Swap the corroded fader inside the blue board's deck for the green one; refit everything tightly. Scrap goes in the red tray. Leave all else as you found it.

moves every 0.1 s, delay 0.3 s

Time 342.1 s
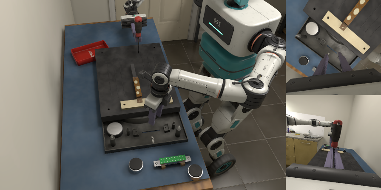C548 R494699518517506402401500483005e530673638 L514730418495600503546500589042e591666400

L522509452499473497500
L521508455499475498500
L517506464500480498500
L511504476500486499500
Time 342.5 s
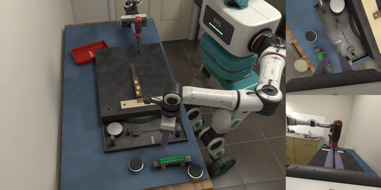C548 R494699518517506402401500483005e530673638 L524734396498600500506500600042e600668395

L505502488499493499500
L501500496499498500500
L500500499
L500500500500500500500
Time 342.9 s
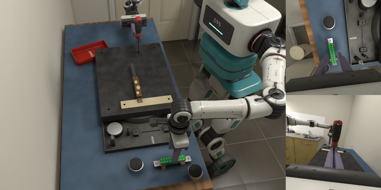C548 R494699517517506402401500483005e530673638 L529736385500600500483500599042e604669394

L500500500
hold
hold
L500512500e501501500
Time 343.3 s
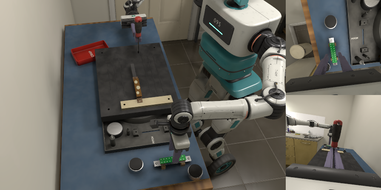C548 R494699518517506402401500483005e530673638 L529736385500600500483500599042e604669394

L501524500
L501528500
L500524500
L500514500
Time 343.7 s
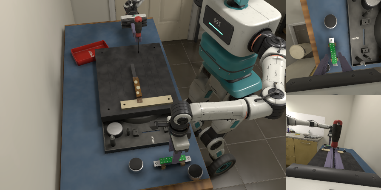C548 R494699518517506402401500483005e530673638 L529741385500600500483500599042e603670394

hold
hold
L500499500500500500476
L500500500
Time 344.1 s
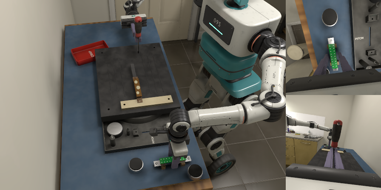C548 R494699518517506402401500483005e530673638 L529748385500600500483500599042e603673394

hold
hold
hold
hold
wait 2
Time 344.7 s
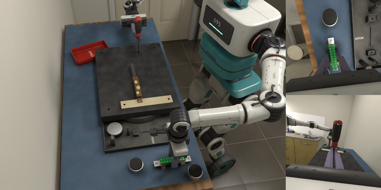C548 R494699518517506402401500483005e530673638 L529748385500600500483500599023e603673394

L500491500500500500493
L500481500
L500469500
L498464503
L490469517
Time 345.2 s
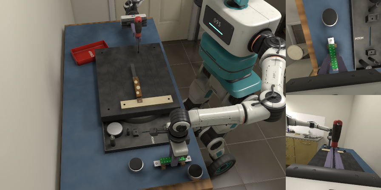C548 R494699517517506402401500483005e530673638 L529745385500600500483500599023e604671394

L483480532
L478490541
L476496543
L476500544
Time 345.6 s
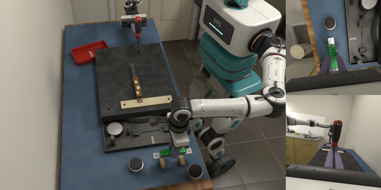C548 R494699517517506402401500483005e530673638 L526732390500600500483500599023e600667395

L476501544e476496514
L477503543
L479507539
L486517526
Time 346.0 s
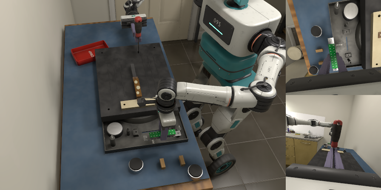C548 R494699517517506402401500483005e530673638 L516730408500600500483500599023e589665401

L492524513
L498528504
L499526501
L500516500
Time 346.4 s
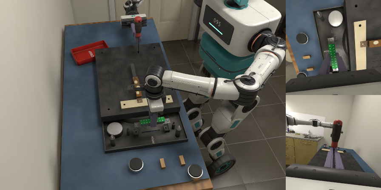C548 R494699518517506402401500483005e530673638 L509735422501600500483500599023e581668406

L500506500
hold
hold
hold
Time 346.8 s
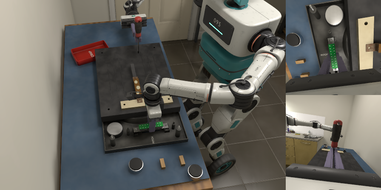C548 R494699517517506402401500483005e530673638 L508744423500600500483500599023e581671406

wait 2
L500503500
L501506500
L501508501
L500506500
L500504500
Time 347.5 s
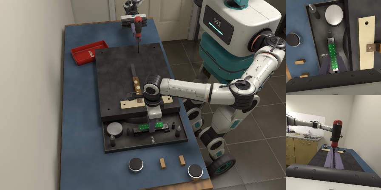C548 R494699518517506402401500483005e530673638 L508746423500600500483500599023e581672406

L500502500
L500502500
L500501500500500500517
hold
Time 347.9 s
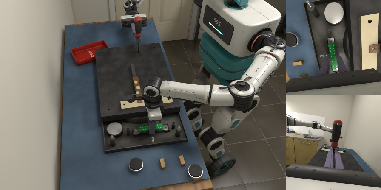C548 R494699518517506402401500483005e530673638 L509748423500600500483500599023e581673406

hold
hold
hold
hold
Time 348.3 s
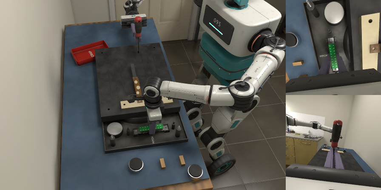C548 R494699518517506402401500483005e530673638 L509748423500600500483500599023e581673406

hold
hold
L500487500
L500472501500498500514
L499461507500485500500
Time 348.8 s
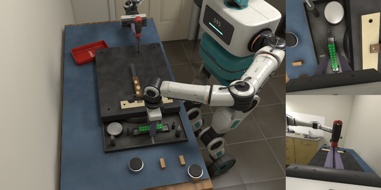C548 R494699518517506402401500483005e530673638 L509748423500600500483500599040e581673406

R501500498 L499457514500472500500
R503500485e492495492 L498455519500464500500
R505500471 L498456520500461500500
R507500457 L498457519500460500500
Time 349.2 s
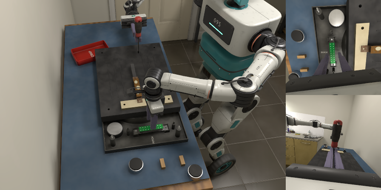C548 R494699517517506402401500483005e530673638 L508733426500600500462500593054e581666406

R509500449 L499457520501460499500
R510500446e471497467 L498455520501460500500
R509500447 L498456520500460500500e494473516
R509499447 L498457519500461499500
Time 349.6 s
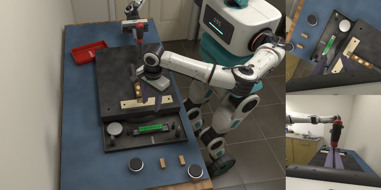C548 R497699500518506402402500482005e520671629 L508714435500600500417500556054e578656411

R509499446 L498460518500463499500
R509500446 L499470514500471500500
R509500447 L500480509500481500500
R508499452 L500490504500490500500
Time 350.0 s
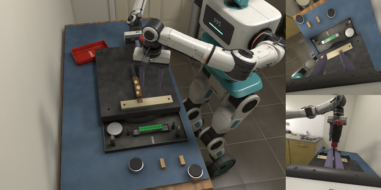C548 R501699477518506402402500482005e508672612 L507695443500600500400500501054e575645418

R506499461
R503499477
R500499491
hold
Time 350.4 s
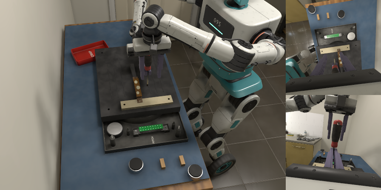C548 R505699456518506402402500482005e502678595 L507690445500600500402500482054e575642421

hold
hold
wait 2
R502500491
R504500481
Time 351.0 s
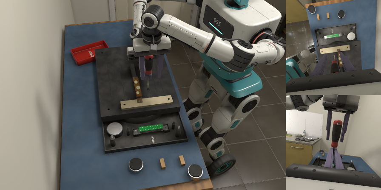C548 R505699454517506402401500483005e501678593 L507690445500600500401500483054e575642421

R505500477
R503500479 L500500500501500500464
R502500487
R501499495 L500500500500500500500
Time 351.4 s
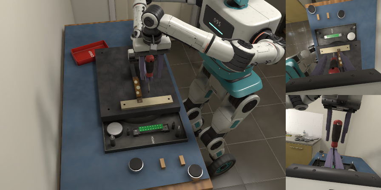C548 R506699447517506402402500483005e500680587 L507690445500600500401500483054e575642421

hold
R500500500
hold
hold
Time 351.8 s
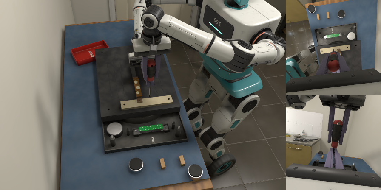C548 R507699444517506402401500483005e500681584 L507690445500600500401500483032e575643421

hold
hold
R500500500500500500527
hold
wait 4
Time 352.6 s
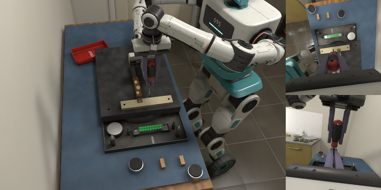C548 R507699444517505402401500483020e500681584 L507690445500600500401500483032e575643421

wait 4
R498500508501500500500 L500501491500493500500
R496502522503500501500e501483518 L499504476500481500500
R494505528509500502514 L493512466500470500500
R492510525517499503500 L483522465500463500500
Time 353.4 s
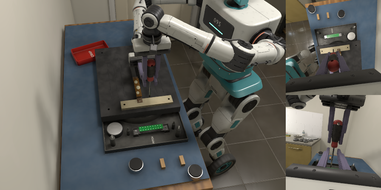C548 R506699445517506402401500483032e500680585 L507690444500600500402500479032e575643420

R491513519522499503500 L475529466500461500500
R490514515524500504500 L472532466499461500500
R490514513524500504500 L476531472499464501500
R490513513524500504500 L483529481499469501500
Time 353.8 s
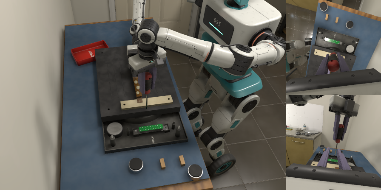C548 R503703456517527405402500482040e502657589 L500699429501600501425501433032e573647420

R491512513525500505500 L490522489499479501500
R491512513525500505500e529460463 L495511496499490501500
R491512513524500505500e519479472 L499502499500497501500
R490513515524501504500e514488474 L500500501
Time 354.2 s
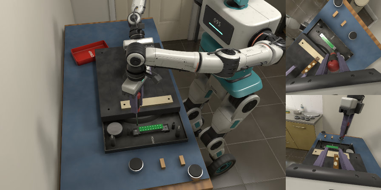C548 R499708461515560421402500482046e513628574 L492711420500600500462500407032e567654425

R491512514524501504500e513492472
R491511514524501504500e511496470
R492509513521500504500e509500472
R494507510516500503500e505503479
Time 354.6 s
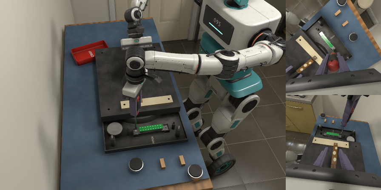C548 R495713468510584447402500483046e520622562 L492712420500600500465500406032e567654424

R496504507510500502500e501504488
R498502503505500501500e499503496
hold
hold
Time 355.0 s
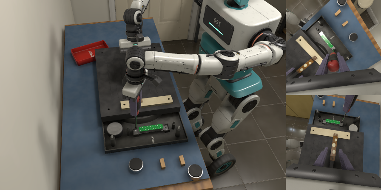C548 R492716472505595469402500483046e522623553 L492712420500600500465500406032e567654424

hold
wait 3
R500513500e491509502 L500506500500498500500
R500526500e484518503 L501511500500496500500
R499530500e484520503 L500514499500497499500
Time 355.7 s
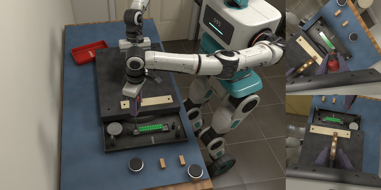C548 R492717472505595471402500483046e522623553 L492712420500600500465500406032e567654424

R499524499500500500472e487517502 L500511499500503499500
R500514500e491511502 L500506500500524500500
R500505500e495505503 L500504500500545500500
R500501499e498502502 L500503499500556500500
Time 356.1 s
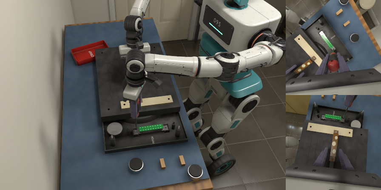C548 R492727472505596471402500483046e516631554 L492716420500600500468500405032e567657424

L500503500500558500500
L500503500500559500500
R500501500500500500492 L499503500500559500500
L500503500500559500500
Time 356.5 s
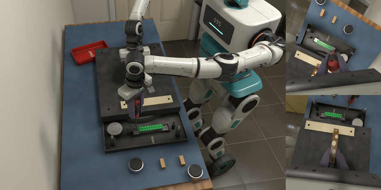C548 R492729472505595471402500483024e514632554 L492717420500600500416500445032e567657423

L500503500500559500500
L500503500500559500500
L499503500500558500500
L500503500500558499500
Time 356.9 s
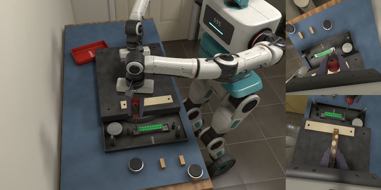C548 R492729472505595471402500483023e514632554 L492717420500600500404500529032e567658423

L500503500500559500500
L500503501500559500500
L500503500500559500500
L500503500500559499500
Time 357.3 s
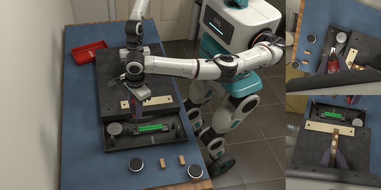C548 R492729472505595471402500483023e514632554 L492717420500600500460500592032e567659423

L500503500500558500500
L501503500500558500500
L501503500500559500500
R499501500 L500503500500559499500
